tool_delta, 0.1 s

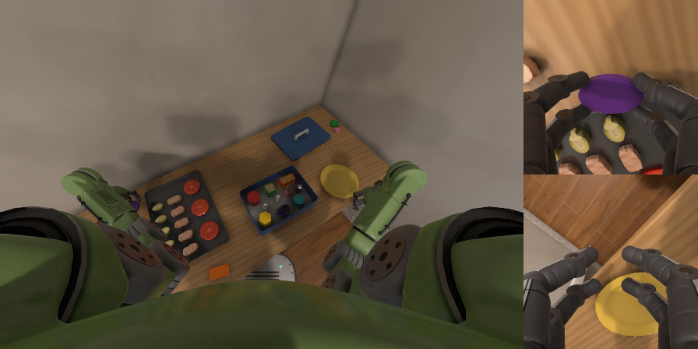R 420 697 247, 0 100 0, -96 0 27, 22, tips 18 -19 147, 18 19 147, -18 19 146, -18 -19 146. L -584 758 262, -1 100 1, -8 -1 100, 41, tips 19 28 146, 18 -29 146, -18 -29 146, -18 29 146. Base. Head 0 60. Camera 820, 0 87 49, 100 0 0

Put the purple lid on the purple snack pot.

R500500500500500500501t500500499i500501500m500500500r500500500 L444515489501499511485t500493498i500512497m500512497r500488497 B500500500
